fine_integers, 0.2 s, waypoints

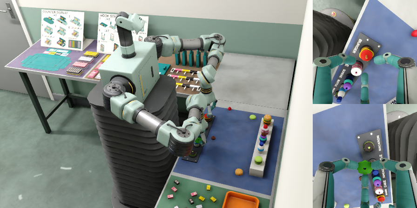R 363 -59 83, 0 0 -100, -71 70 0, 33, tips 0 -25 133, 22 12 132, -20 12 133. L 341 171 65, 0 0 -100, 50 86 0, 46, tips 0 31 133, 27 -15 133, -26 -16 133. Base. Camera 732 -1162 1262, -36 70 -62, 92 37 -11
36300,-5937,8330,-12098,28974,-35,3309,0,-2534,13263,2174,1219,13244,-2011,1191,13276,34122,17149,6483,-8187,-30305,-30,4588,0,3131,13274,2661,-1545,13264,-2650,-1557,13294,0,0,0

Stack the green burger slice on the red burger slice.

35563,1596,8756,-11611,29166,-1,1901,0,-1321,12565,457,298,12088,-357,50,12035,34109,23036,6838,-8243,-30274,1,4578,0,3106,13270,2677,-1543,13256,-2612,-1523,13281,5,1,1
